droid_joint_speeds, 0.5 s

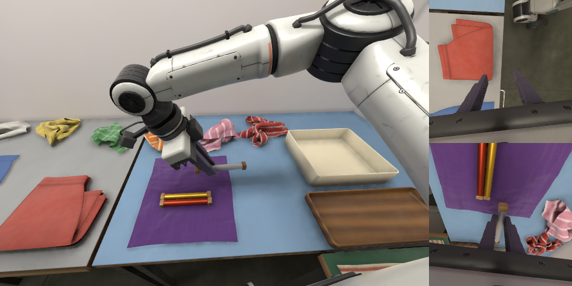R joints 113 5 -108 91 107 -101 -1, 416 -81 93, 3 -44 -90, 98 -15 10, 17. L joints 129 82 -101 117 -72 111 -53, 331 389 168, 0 0 -100, -100 1 0, 60. Torso joints 210. Base. Head -15 42. Camera 151 -22 426, 72 -19 -67, -26 -97 0

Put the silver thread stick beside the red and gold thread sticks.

[-0.12, -0.52, 0.01, -0.43, 0.08, 0.01, 0.16, 0.91, 0.00, 0.00, 0.00, 0.00, 0.00, 0.00, 0.00, 0.53, 0.000, 0.000, 0.000, 0.000, 0.00, 0.00]
